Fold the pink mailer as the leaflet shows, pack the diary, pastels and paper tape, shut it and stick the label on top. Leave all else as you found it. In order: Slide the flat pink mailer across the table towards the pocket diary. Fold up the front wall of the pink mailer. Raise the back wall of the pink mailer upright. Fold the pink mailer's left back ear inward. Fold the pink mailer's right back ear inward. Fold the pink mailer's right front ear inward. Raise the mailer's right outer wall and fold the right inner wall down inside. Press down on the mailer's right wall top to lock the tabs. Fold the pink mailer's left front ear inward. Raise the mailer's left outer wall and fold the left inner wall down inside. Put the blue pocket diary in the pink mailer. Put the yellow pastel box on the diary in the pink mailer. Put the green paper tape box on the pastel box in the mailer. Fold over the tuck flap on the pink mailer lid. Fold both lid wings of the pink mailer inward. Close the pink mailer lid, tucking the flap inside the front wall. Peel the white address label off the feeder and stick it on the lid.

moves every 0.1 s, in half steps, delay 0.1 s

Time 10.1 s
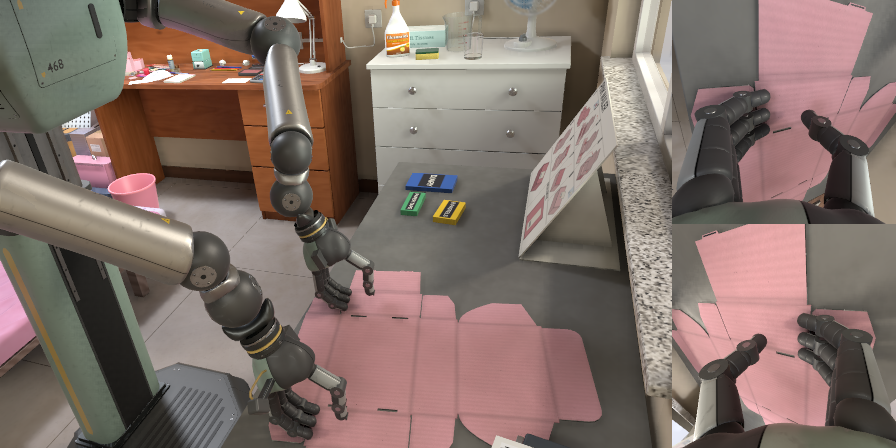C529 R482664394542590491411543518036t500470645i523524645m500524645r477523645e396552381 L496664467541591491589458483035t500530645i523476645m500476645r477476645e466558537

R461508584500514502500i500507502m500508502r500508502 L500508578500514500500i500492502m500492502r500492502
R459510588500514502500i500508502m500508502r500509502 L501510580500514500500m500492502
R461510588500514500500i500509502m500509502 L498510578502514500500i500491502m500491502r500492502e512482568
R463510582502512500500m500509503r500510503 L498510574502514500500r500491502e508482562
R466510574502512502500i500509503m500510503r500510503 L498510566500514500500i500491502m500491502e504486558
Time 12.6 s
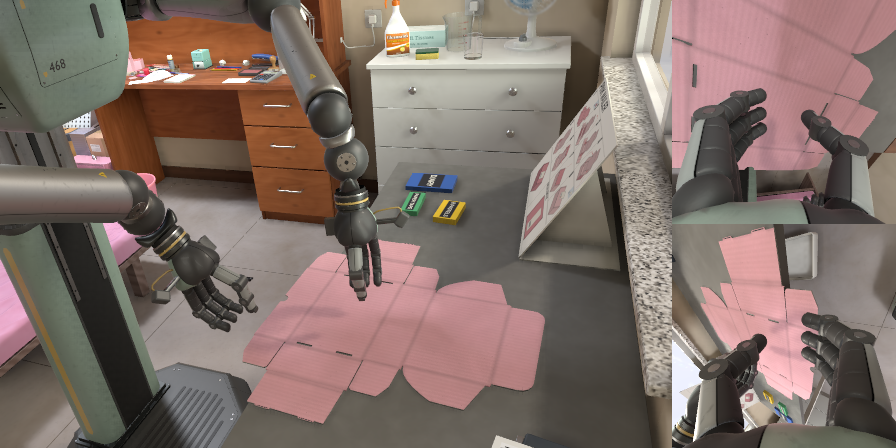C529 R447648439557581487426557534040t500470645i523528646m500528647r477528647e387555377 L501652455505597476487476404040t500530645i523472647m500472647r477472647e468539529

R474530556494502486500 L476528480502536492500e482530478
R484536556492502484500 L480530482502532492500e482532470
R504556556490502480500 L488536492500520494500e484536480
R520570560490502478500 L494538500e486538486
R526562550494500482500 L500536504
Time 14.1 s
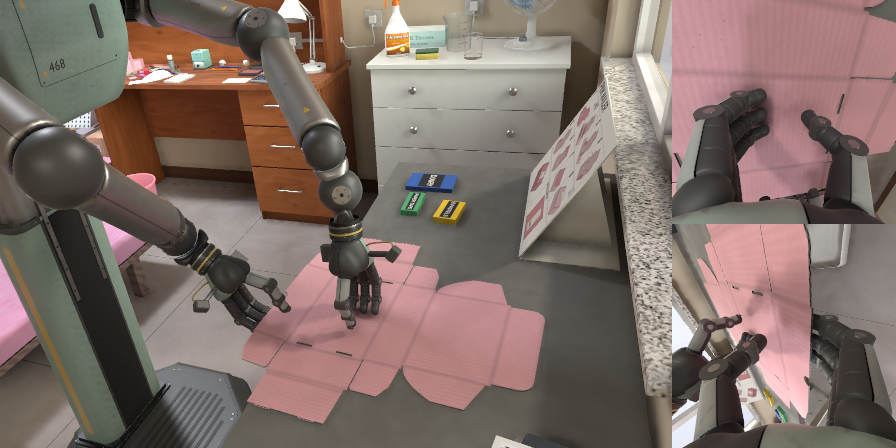C529 R458663455571568480439573531041t500470645i523528646m500529647r477530647e412562401 L497665451504597477460481410039t500530645i523472647m500472646r477476644e462551522

R528460490518496526500r500495499 Lr500490505
R536468484520496530500i500498500m500497499r500494499 Lr500489505
R542478480520496534500m500496499r500493499 Lr500489505
R546486480520496536500i500497500m500495499 Lr500489505
R552490480520498538500m500495498r500492498 Lr500488505
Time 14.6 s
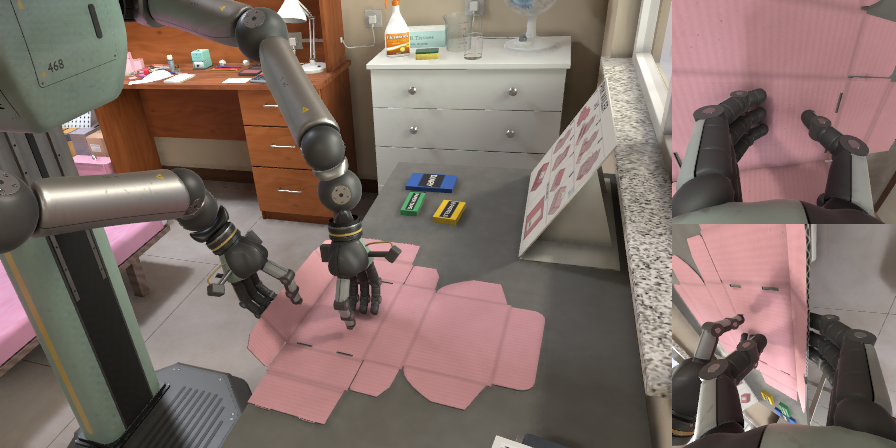C529 R465656452551586494421550537042t500470645i523530647m500531647r477531647e396568389 L497664451504597477460481411040t500530645i523472647m500471647r477474645e462551521

R550496482518498534500i500496499m500495498
R546502482516498528500m500495499r500493499 Lr500487505
R542508484514498524500r500494499 Lr500486505
R540512486510498520500i500497500 Lr500485505
R534516490508500516500m500497500 Lr500484505
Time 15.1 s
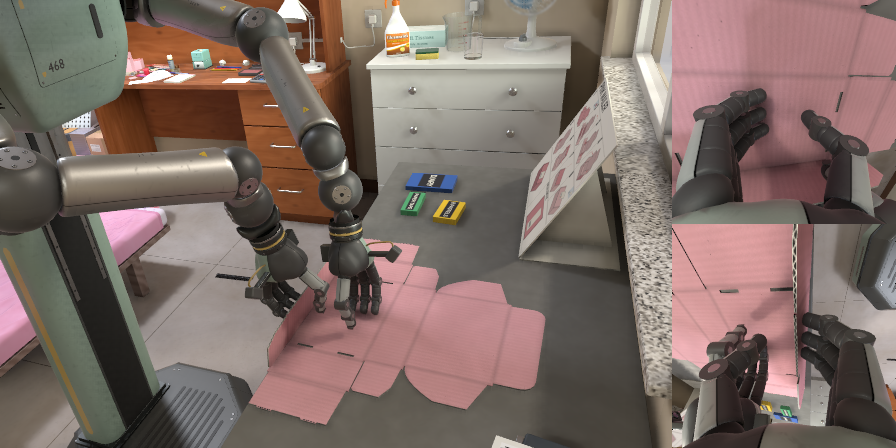C529 R475656448524597510410518540039t500470645i523528646m500527646r477526646e405564394 L497664451504597477460481411040t500530645i523472647m500471647r477475646e462551521

R528516492506500512500
R522512494502500506500i500497500r500499500 Lr500482505
R518510496t500495501m500499500r500501500 Lr500480505
Rt500493501r500504501 Lt500504500m500500499r500478504
Rt500492501m500500501 Lt500505500r500477504
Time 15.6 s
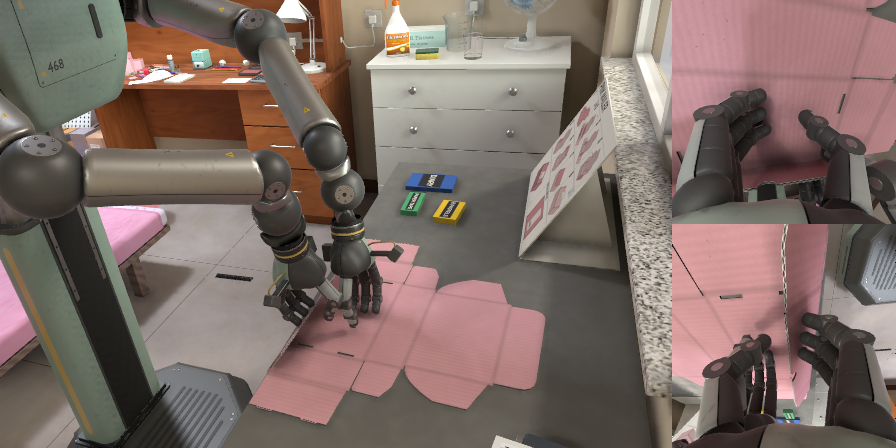C529 R479658446514598515409507541032t500476644i523528646m500526646r477524646e409563399 L497664451503597478462481410036t500526645i523472647m500472647r477478646e461552521

Rt500491502i500496500 Lt500506500r500476504
R510506504t500496501i500498500r500500501 Lt500505500i500502500m500501500
R496504514494498498500t500502501i500499500m500501500r500495500 Lt500509500i500498500m500498500r500471503
R478502528488498494500t500503501i500499500 Lt500514500i500494500m500494500r500466502
R460500542482498490500t500504501i500501500r500494500e502500502 Lt500518499i500490500m500491500r500461500
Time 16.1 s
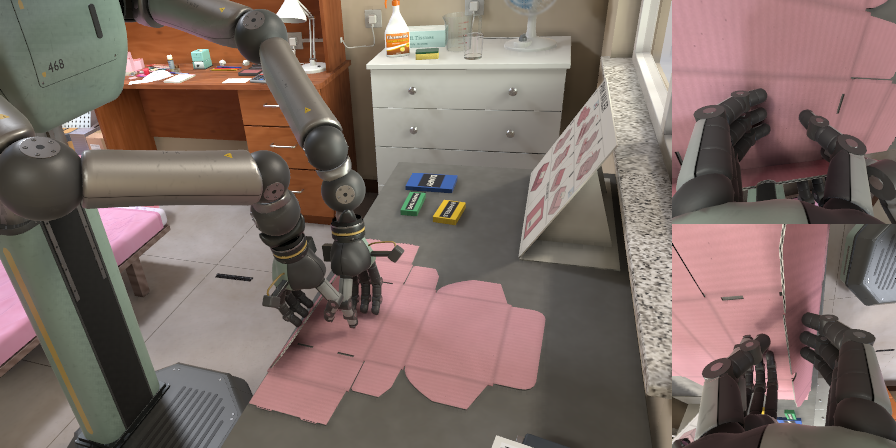C529 R478658447516598512409510541034t500475645i523528647m500527647r477525647e408564398 L497664450503597477461480410040t500530645i523472647m500472646r477474646e462552521

R450498544478500488500t500505500r500500499 Lt500515499i500489499m500489500r500459498
R456496538482502490500t500505500i500501500r500501500 Lt500507500i500491500r500458498
R466496532488502492500t500506500 L496520512t500501500i500495500r500458497
R482498520492500496500t500505500 L500486518m500497500
R494500508t500505500 L504440526r500461497
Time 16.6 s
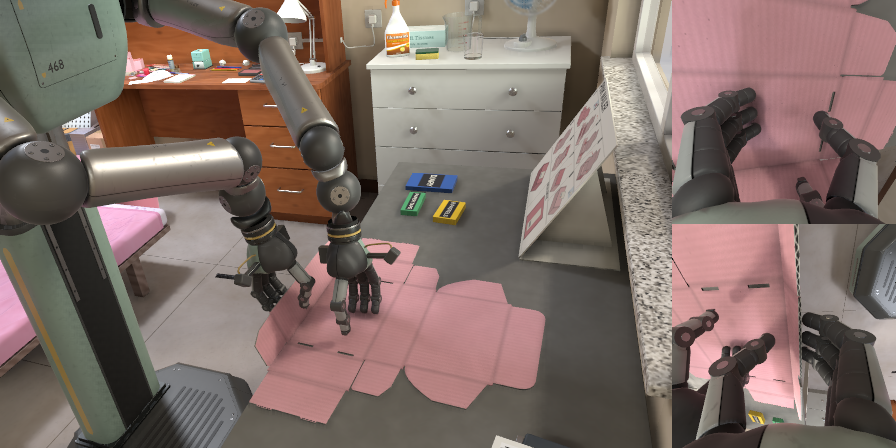C529 R468657455525597498411524540028t500481645i523529647m500527647r477524646e409565399 L496664449504597476460480411066t500544644i523460647m500461646r477463645e462551521

Rt500506500 L510410526r500487498
Rt500505500 L512404534494500500500r500519503
Rt500505500 L530434572490502504500r500527504
Rt500505500 L557468616484502510500r500525502
Rt500505500 L581488659476500514500
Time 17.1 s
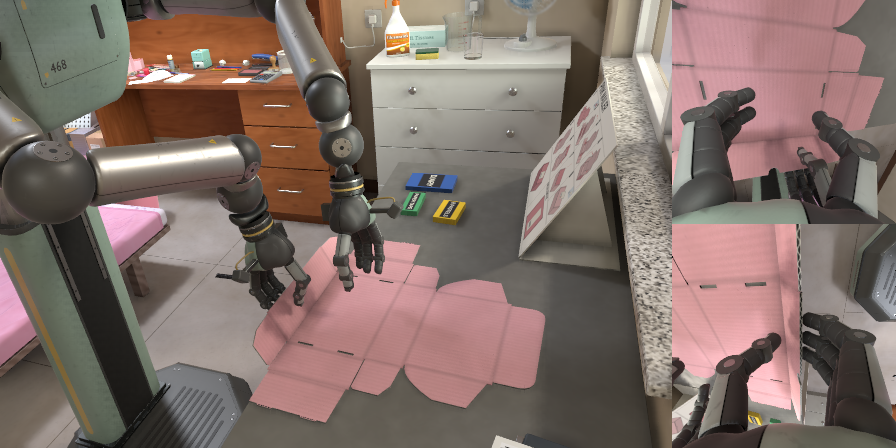C529 R467657456525597497411524539021t500488645i523529647m500527647r477524647e409565400 L500645459503596473460477412066t500543644i523460647m500459646r477444647e471536538

Rt500502499i500499500m500499500r500499500 L591494681470500516500
Rt500507497i500495499m500495499r500495499 L583496667472502516500r500503500
Rt500503500i500498500m500497500r500498500 L567496636478502512500
Ri500495500m500495500r500495500 L536496576486500508500
Ri500496500m500496500r500496500 L510498522496500502500
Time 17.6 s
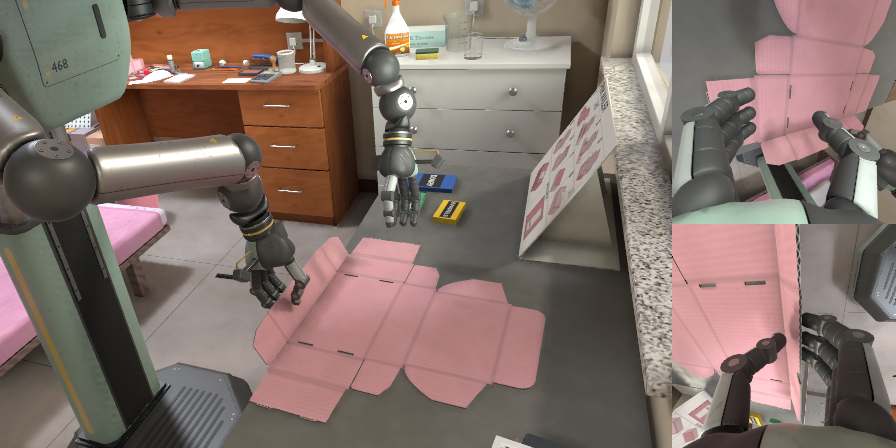C529 R467657456525597496411524539012t500494644i523526646m500524646r477522646e409565400 L522643501491587452463452420066t500543644i523459647m500459646r477458647e473537574

Ri500496500m500495500r500495500 L500498500
Ri500496500m500495500r500495500
Ri500496500m500496500r500495500
Ri500496500m500495500r500495500
Ri500496500m500495500r500494500 L496498500
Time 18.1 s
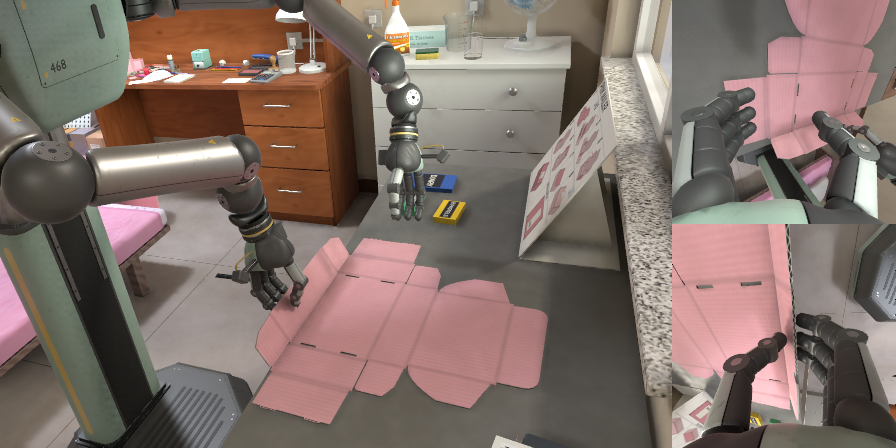C529 R467657456525597497411524539006t500494645i523521646m500518646r477517647e409565400 L523643504490586450464450421066t500543644i523459647m500459646r477459647e473538575

R496498498i500496500m500495500r500494500 L494498496
Ri500496500m500495500r500499499
Ri500496500m500495500
Ri500496500m500498500r500501499
Ri500496501m500500499
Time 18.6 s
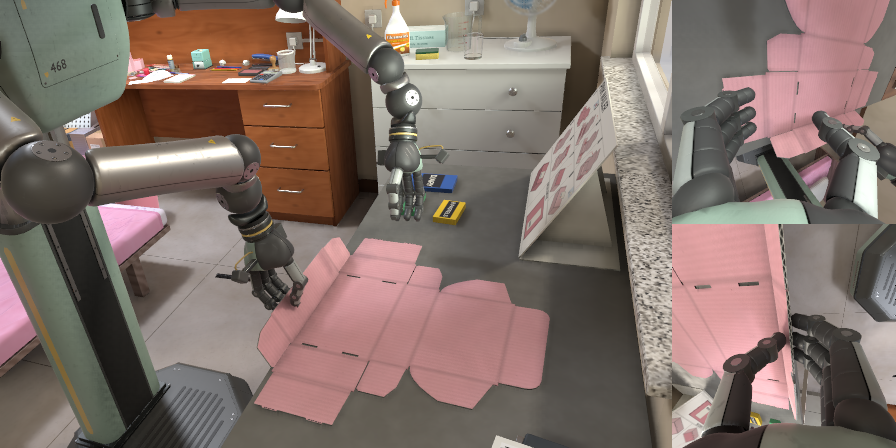C529 R467657456525597497411524539001t500494645i523515646m500512647r477514647e409565400 L523643504490586450464450421066t500543644i523459647m500459646r477459647e473538575

R496496502i500496500m500501499
R488486504i500495500
R478476508i500494500
R472470510t500507496i500496498m500497499r500497499
R470466510t500515492i500493497m500493498r500493498
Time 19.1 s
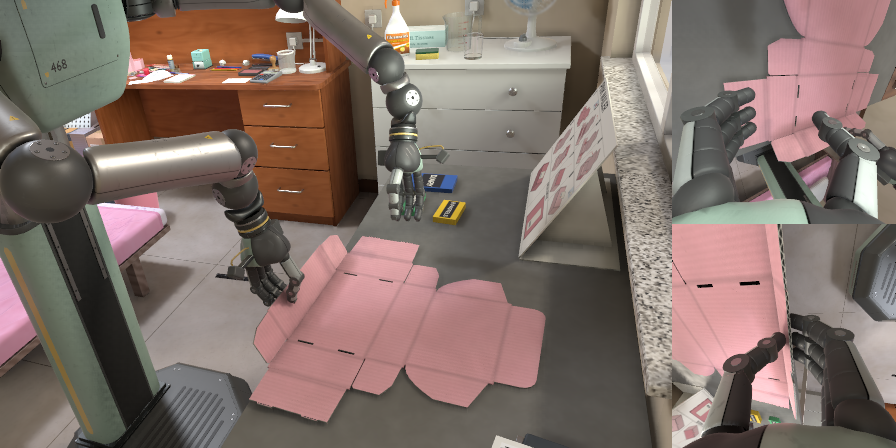C529 R465655457525597497411524539002t500494646i523511647m500513646r477514647e409564399 L523643504490586450464450421066t500543644i523459647m500459646r477459647e473538575

R468464512t500522487i500490495m500489496r500489496e510474496 L498496498
R468466512e516460496
R470466512t500519489e518456496
R472470510i500490495e518458500 L498502498498500502500
R476476508e514468502 L500510494494500502500
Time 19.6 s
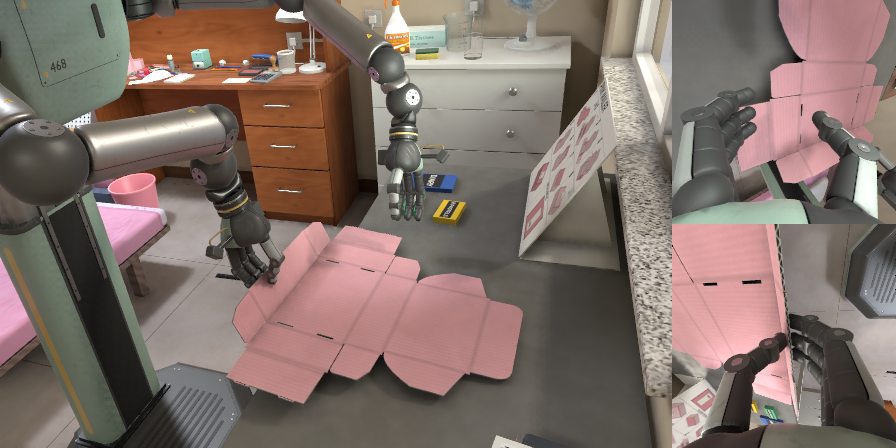C529 R457646460525597497411525539000t500496644i523510647m500512646r477513646e411557398 L523643503490586450464450421066t500543644i523459647m500459646r477459647e473538575

R484482504e510476502 L504528488488500504500
R490488504e508480502 L508558478478500508500
Re506486502 L506574472474502510500
R498498500 L496560470480502508500
L486538464488500504500
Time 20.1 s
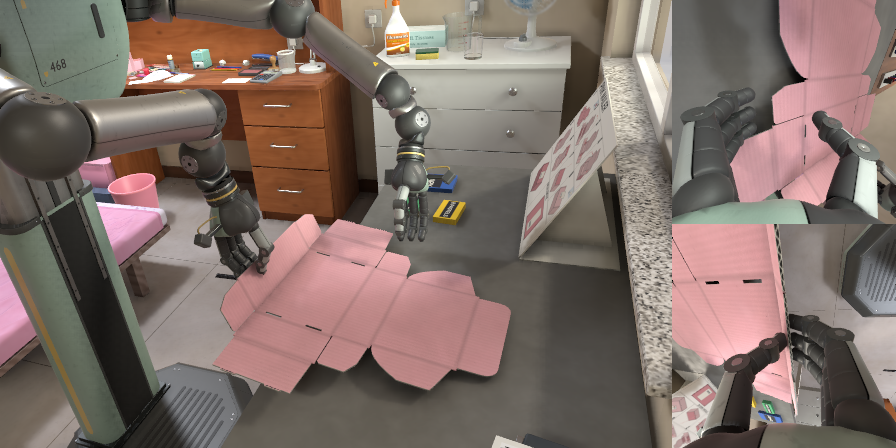C529 R453642462525597497411524539000t500496644i523510646m500512646r477513646e414550398 L525654499484577438467437430066t500543644i523459647m500459646r477459647e471553567

L482516458
L478506458
L480500460
R498510500 L484500468
R498536500 L490498482
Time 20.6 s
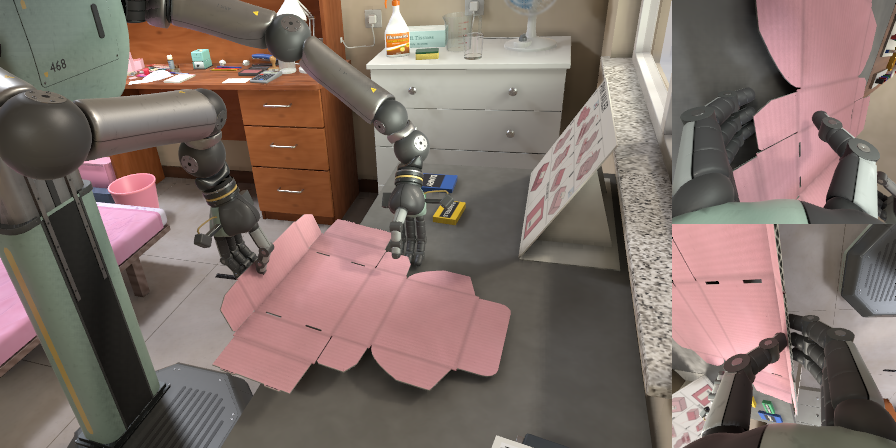C529 R453642462525597497411524539000t500496644i523510646m500512646r477513646e414550398 L521660488483573434468433433066t500543644i523459647m500459646r477459647e469561559

R498558500
R498568500
R498560500
R496534500
Rt500518490m500490496 Lm500501501
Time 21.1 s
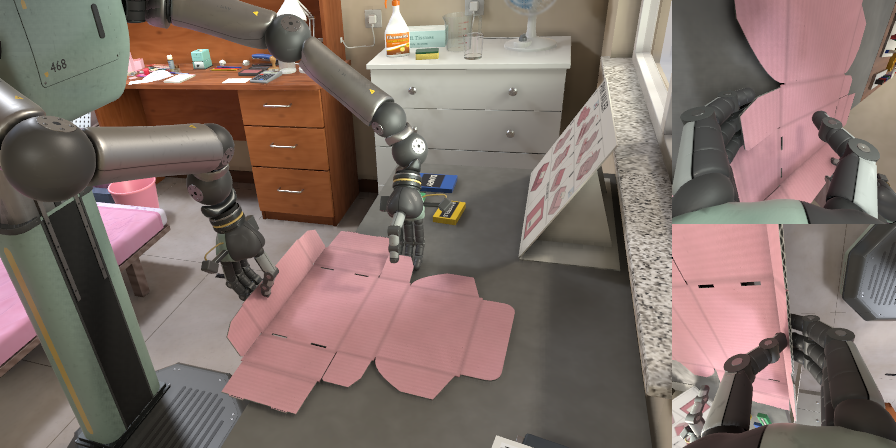C529 R453656462525597497411524539000t500496644i523511646m500512646r477512646e412558399 L520660486483573434468433433067t500543644i523459647m500458646r477459647e469561559

hold
hold
Lm500502500
hold
L496496500
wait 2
Rt500515492i500490496m500491496r500492497 L496498500502500498500t500499501i500501500r500501500
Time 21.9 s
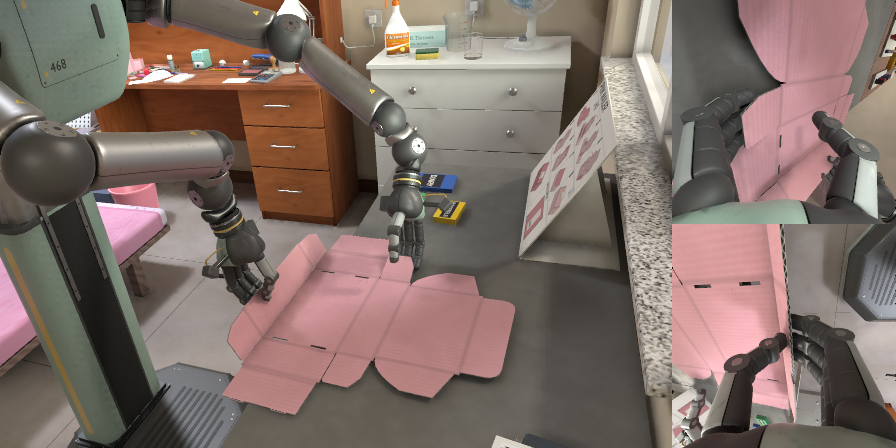C529 R453657461525597497411524539000t500496644i523511646m500512646r477512646e412559399 L520660486483573434468433433066t500543644i523459647m500459647r477459647e469561559

Rt500506497i500496499m500496499r500497499 L498500502504500498500t500495501i500505500m500500499r500504500
Rt500499500i500501500m500501500r500501500 L498502504506500498500t500492501i500508500r500508500
L500502504506498498500t500489500i500511500r500511500
R498496500t500499500m500501500r500501500 L500502504506498498500t500499500i500501500m500501501r500501500
R498486500i500501500 L498502504506500498500t500495498i500501499m500505500r500501499
